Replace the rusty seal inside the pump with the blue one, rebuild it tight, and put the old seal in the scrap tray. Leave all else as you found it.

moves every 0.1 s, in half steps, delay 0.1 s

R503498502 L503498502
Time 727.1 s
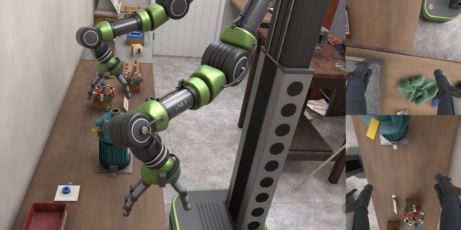C530 R453654540500600500401500485126t500425646i512574647m488574647e506572580 L506654400500600500599500515126t500575645i512426647m488426647e544581463

R489490492494500508500 L491492506501508506500
R469476475488502521500 L475484511505522513500
R454466462482502529500 L460476518508532520500
R450460457478502534500 L456472523506538522500
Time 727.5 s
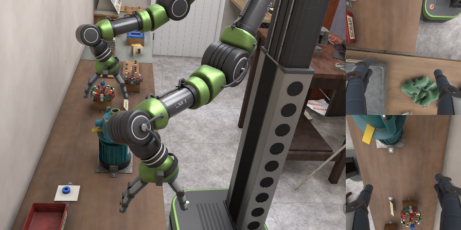C530 R449651537493600496401492485126t500425646i512574647m488574647e507573581 L503653401495600502600505508126t500575645i512426647m488426647e545582464

R456458459478502534500 L457472526506540522500
R464458464477502535500 L459470527505540521500
R479460475477502535500 L460470528505540521500
R492462484477502535500 L463470530505542521500
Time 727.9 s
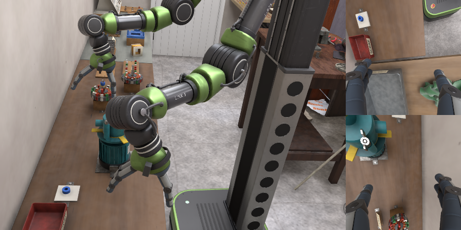C530 R440644529472594483405470489126t500425646i512574647m488574647e512577582 L495648405483598509597518483126t500575645i512426647m488426647e546584467

R514464500478502534500 L464468533504542518500
R537468517478502534500 L467468536503542517500
R562470534479502532500 L469470539501544516500
R579470547480500528500 L472470542501544513500
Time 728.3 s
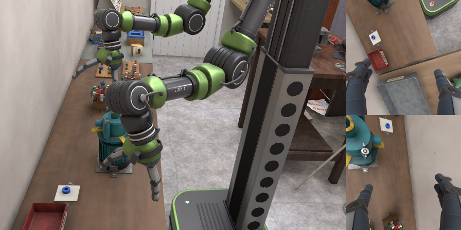C530 R443638528453583471414449496126t500425646i512574647m488574647e524588590 L488642411476596517587529459126t500575645i512426647m488426647e547587471

R590472557485500521500 L473472545501544513500
R592476561487500518500 L473474545499544512500
R590480560491502513500 L475476546500544510500
R590482560493500510500 L475478549499544509500
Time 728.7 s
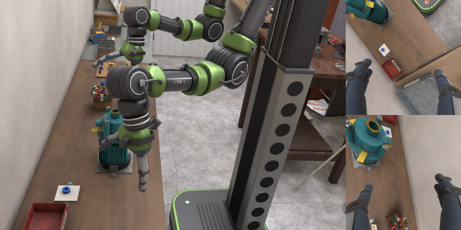C530 R458633538442573464422438501126t500425646i512574647m488574647e546598603 L482638419474594524569535437126t500575645i512426647m488426647e548589475

R590482560495500507500 L478478551499544509500
R589482561497500505500 L479480554499544509500
R589482561 L482480553498546506500
R589482561 L482482556498546506500
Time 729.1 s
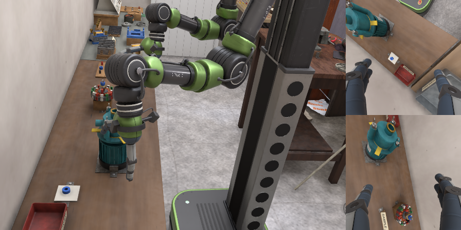C530 R474629548439569462424435503126t500425646i512574647m488574647e564601615 L478634428477593530547537420126t500575645i512426647m488426647e548590479

R591486562 L484484557497546505500
R589488561501500498500 L485486558497544505500
R589490561502500497500 L485488558497544505500
R589492561503500495500 L485488558497544505500
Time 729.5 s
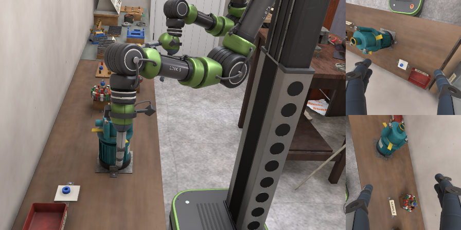C530 R491627559439569462424435503126t500425646i512574647m488574647e580599626 L475632438484593534521536409126t500575645i512426647m488426647e549592484

R589496561506500492500 L488490561496546502500
R589502561508500489500 L491492560496546502500
R589508561509500487500 L491492560496546502500
R587514560510500485500 L490494562496544502500
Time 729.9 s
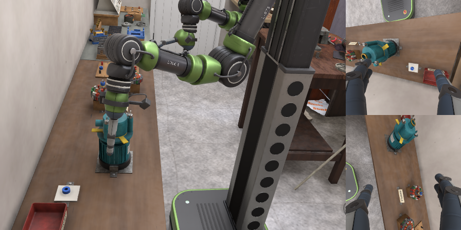C530 R507627571443574465421439501126t500425646i512574647m488574647e594594635 L473630449493594535493534406126t500575645i512426647m488426647e550593488

R587518560512500484500 L491494560495544504500
R587522557514500480500 L493496561493544503500
R587526557515500479500 L493496561493546503500
R584532555514498478500 L495496563494546501500
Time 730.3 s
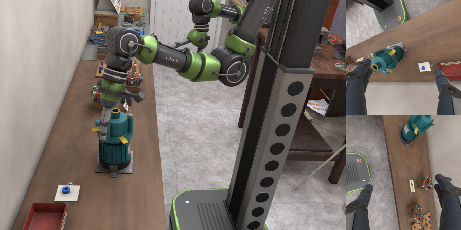C530 R523630581451582471415448497126t500425646i512574647m488574647e606587642 L471629460501595532467530411126t500575645i512426647m488426647e551595492

R584534555514498478500 L496498561494544501500
R585534553515500476500 L497498559494544501500
R585534553516500474500 L499498560493544503500
R585534553516500474500 L500498562492544501500
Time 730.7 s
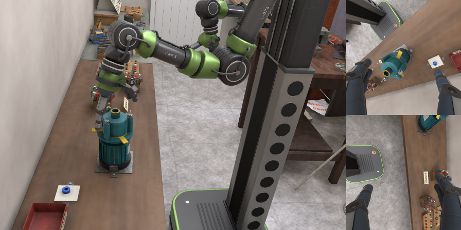C530 R538637591464591478408461492126t500425646i512574647m488574647e615580647 L470629471509596526443527423126t500575645i512426647m488426647e553596496

R566526542513500482500 L501500560492544501500
R540514524507500490500 L500498559492546501500
L500500559493546503500
R503500502501500498500 L501500557493544503500
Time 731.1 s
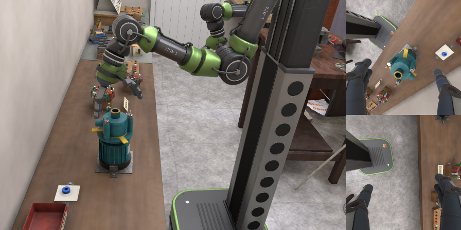C530 R549641598473595484405471490126t500425646i512574647m488574647e620575650 L470629482515597517423522441126t500575645i512426647m488426647e555597500

L501500557492544504500
L504498557490544503500
L503498544493534503500
L503500527497518500500
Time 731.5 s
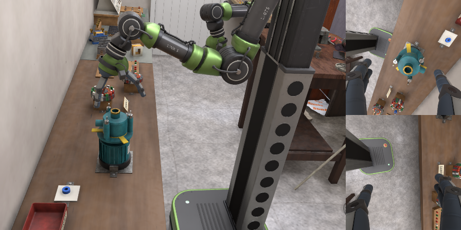C530 R549641599474595485405472490126t500425646i512574647m488574647e620575649 L470629491516598509410518461126t500575645i512426647m488426647e558598504

hold
hold
L501498498500500500500
hold
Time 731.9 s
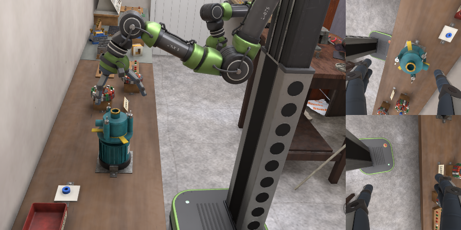C530 R549641599474595485405472490126t500425646i512574647m488574647e620575649 L470629494517598506407518468126t500575645i512426647m488426647e559598504

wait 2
R503498500 L503498500
hold
L503498500
R503500500
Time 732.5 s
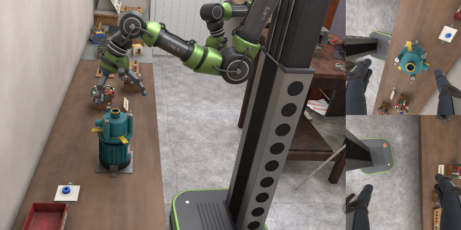C530 R549641598474595485405472490126t500425646i512574647m488574647e620575650 L470629494517598506407518468126t500575645i512426647m488426647e559598504

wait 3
L504498501
L505498503 B501501500
L507500505 B502502500
L505500506 B503503500
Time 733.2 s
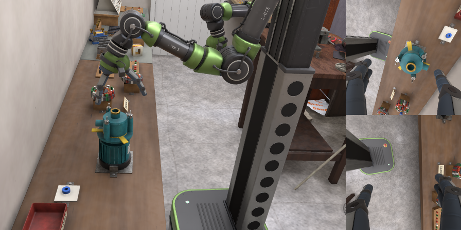C530 R549641598474595485405472490126t500425646i512574647m488574647e620575650 L470629494517598506407518468126t500575645i512426647m488426647e559598504

L507500507 B504504500
L509500511 B504505500
L511500513 B505505500
L512500514 B506506500
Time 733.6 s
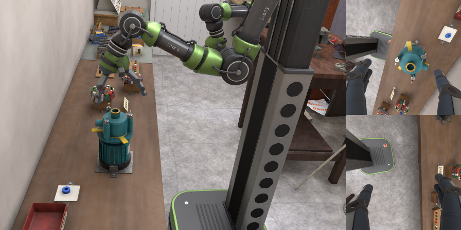C530 R548641597474595485405472490126t500425646i512574647m488574647e619575648 L470629494517598506407518468126t500575645i512426647m488426647e559598503

L514500518 B506507500
L513500519 B506507500
L516498519 B507508500
L518498520 B509509500
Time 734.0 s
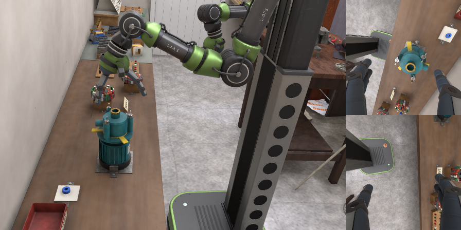C530 R545641593474595485405472490126t500425646i512574647m488574647e617575645 L470629494517598506407518468126t500575645i512426647m488426647e559599501

L518500523 B509509500
L519500526 B509509500
L520500527 B509510500
L522500528 B510511500
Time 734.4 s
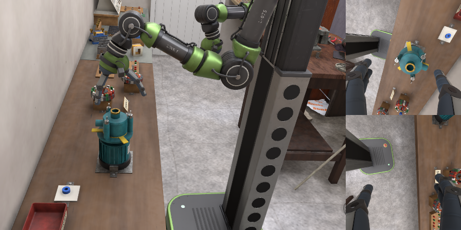C530 R542641589474595485405472490126t500425646i512574647m488574647e614575640 L470629494517598506407518468126t500575645i512426647m488426647e558599497

L522500528 B511511500
L523498529 B511512500
L522498531 B511512499
L522500531 B511512499
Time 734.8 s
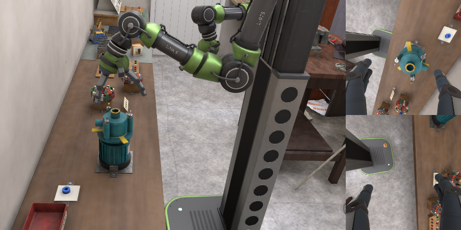C530 R539641584474595485405472490126t500425646i512574647m488574647e610575635 L470629494517598506407518468126t500575645i512426647m488426647e558600492

L524500532 B511512500
L524500532 B512512500
L524498535 B512512500
L524500535 B512512500
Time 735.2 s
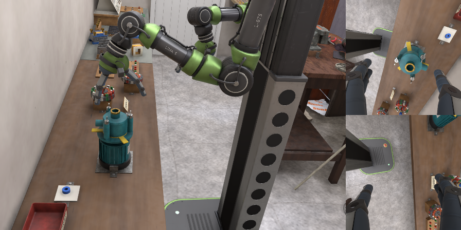C530 R535641577474595485405472490126t500425646i512574647m488574647e606575629 L470629494517598506407517468126t500575645i512426647m488426647e557600487

L524500532 B511513500
L524500532 B512513500
L524500532 B512512500
L524500532 B511512500
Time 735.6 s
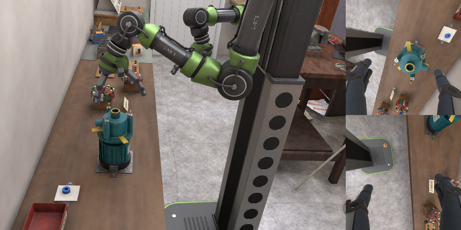C530 R530641571474595485405472490126t500425646i512574647m488574647e602575622 L470629494517598505407518468126t500575645i512426647m488426647e556601481

L522498531 B511512500
L522498531 B511512500
L522500531 B511511500
L522500528 B510511500
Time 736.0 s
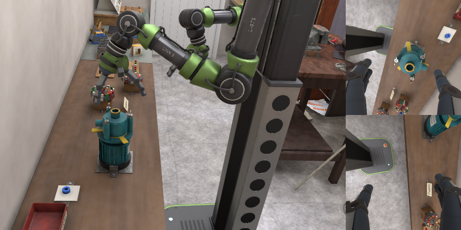C530 R526641565474595485405472490126t500425646i512574647m488574647e597575616 L470629494517598506407517468126t500575645i512426647m488426647e555601474

L522500528 B510510500
L520498527 B509510500
L519498526 B509510500
L517498524 B508509500
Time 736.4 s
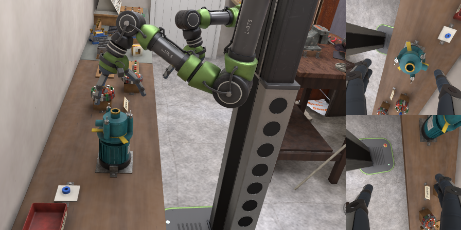C530 R523641560474595485405472490126t500425646i512574647m488574647e594575611 L470629494517598506407518468126t500575645i512426647m488426647e553601469

L517500522 B508508500
L517500522 B507508500
L516500519 B507507500
L513500517 B506506500
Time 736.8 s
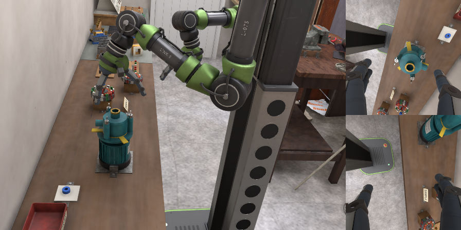C530 R520641556474595485405472490126t500425646i512574647m488574647e591575607 L470629494517598506407518468126t500575645i512426647m488426647e551601464

L511500515 B506506500
L510500514 B505505499
L510500510 B504504499
L509500509 B503503500
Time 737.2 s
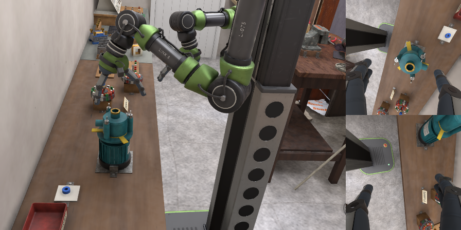C530 R518641553474595485405472490126t500425646i512574647m488574647e589575604 L469629494517598506407518468126t500575645i512426647m488426647e549601461

L507498507 B502503501
L505498506
B501501500
hold
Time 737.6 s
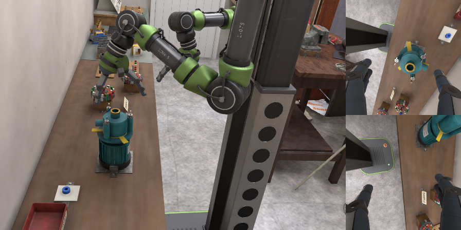C530 R517641552474595485405472490126t500425646i512574647m488574647e588575603 L470629494517598506407518468126t500575645i512426647m488426647e549601460

hold
hold
hold
hold
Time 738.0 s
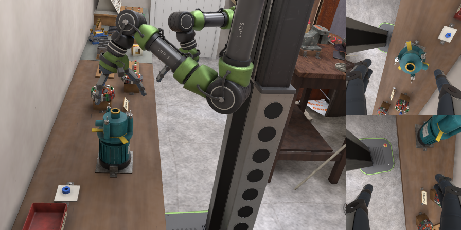C530 R517641552474595485405472490126t500425646i512574647m488574647e588575603 L470629494517598506407518468126t500575645i512426647m488426647e549601460

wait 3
L514530483
L525558471500502500500
L527570473
L517562483
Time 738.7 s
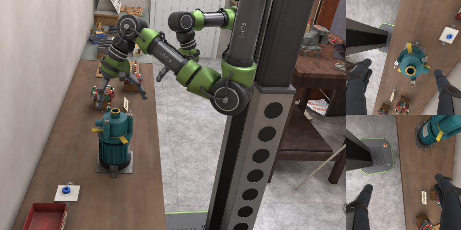C530 R517641552474595485405472490126t500425646i512574647m488574647e588575603 L472633492517598506407518468126t500575645i512426647m488426647e553601458

L507548493
L504536498
L508520496
L515508493
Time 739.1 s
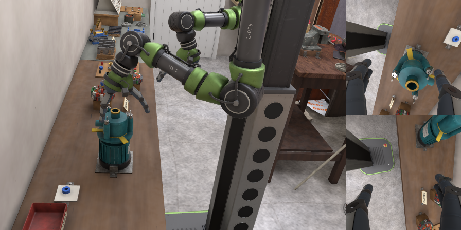C530 R517641552474595485405472490126t500425646i512574647m488574647e588575603 L474643490517598506407518469126t500575645i512426647m488426647e557600456

L519502491
L521500491
L520500492t500498501
L521500495500500500500
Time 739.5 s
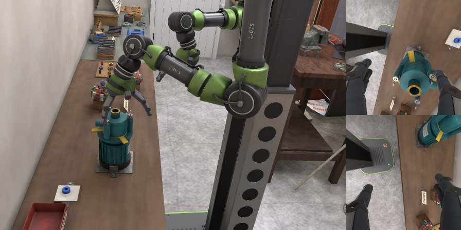C530 R517641552474595485405472490126t500425646i512574647m488574647e588575603 L476644489517598506407518469126t500578644i512426647m488426647e560600454

L520500500t500496502
L519500501t500495502
L517500504t500494502
L514500508
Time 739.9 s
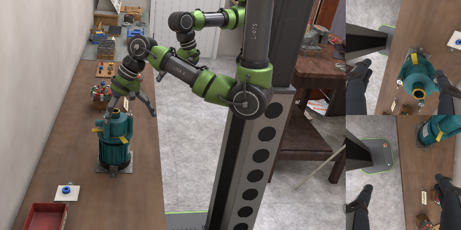C530 R517641552474595485405472490126t500425646i512574647m488574647e588575603 L479644488516598505406517469126t500578645i512426647m488426647e563600453

L512500514t500496502
L510500514
L505500511
hold
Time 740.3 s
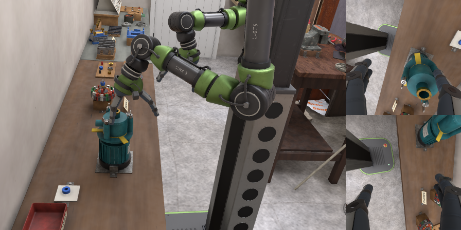C530 R517641552474595485405472490126t500425646i512574647m488574647e588575603 L482644490516598505407517469126t500574646i512426647m488426647e564599452

hold
hold
Lt500501500
L499500504t500501499
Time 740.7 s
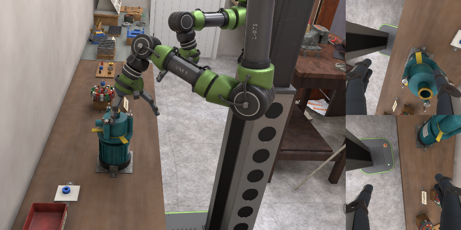C530 R517641552474595485405472490126t500425646i512574647m488574647e588575603 L482644491517598506407518469126t500573647i512426647m488426647e563599452

L498500513
L495500521t500502499
L489500526t500502499
L481500523
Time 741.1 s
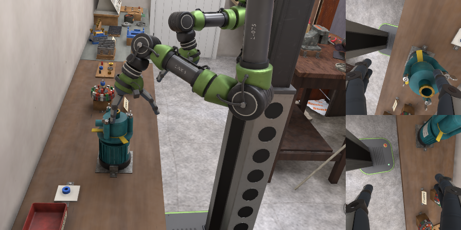C530 R517641552474595485405472490126t500425646i512574647m488574647e588575603 L481644493517598506407518469126t500574646i512426647m488426647e562600452

L476498520
L472498512t500502499
L472498505t500504499
L475500494
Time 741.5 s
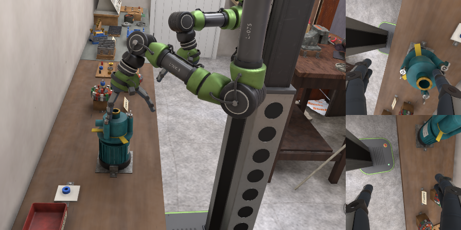C530 R517641552474595485405472490126t500425646i512574647m488574647e588575603 L477644496517598506407518469126t500572646i512426647m488426647e558600455

L478500487t500506498
L482500480
L491500474t500505497
L501500471
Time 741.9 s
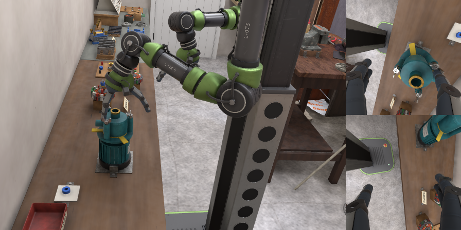C530 R517641552474595485405472490126t500425646i512574647m488574647e588575603 L474644495517598506407518469126t500574646i512426647m488426647e556601456

L509500470
L516500470
L523500475
L528500481
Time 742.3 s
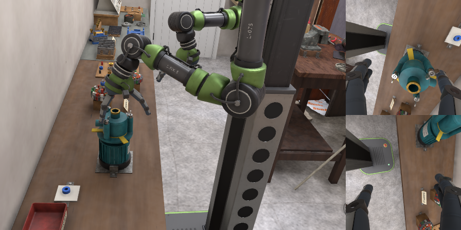C530 R517641552474595485405472490126t500425646i512574647m488574647e588575603 L475644490517598506406518470126t500579643i512426647m488426647e558600455

L531500488t500498501
L530500497t500496502
L528500505t500495503
L521500515t500494503
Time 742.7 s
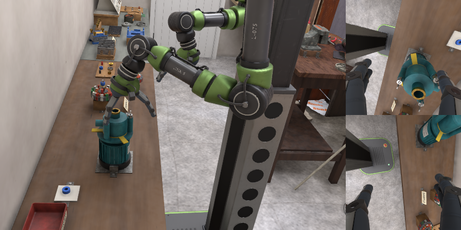C530 R517641552474595485405472490126t500425646i512574647m488574647e588575603 L480644488516598506406517469126t500580643i512426647m488426647e563600453

L514500522t500493503
L506500526t500493503
L497500528
L489500526t500496502
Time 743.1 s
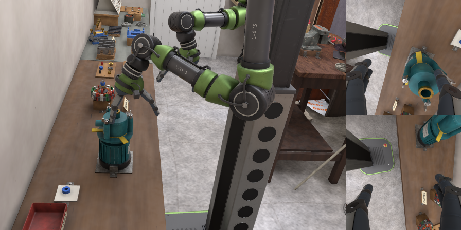C530 R517641551474595485405472490126t500425646i512574647m488574647e588575603 L482644492517598505407517469126t500574646i512426647m488426647e563599452

L481500523
L476500520
L472498512t500502500
L472498505t500504499
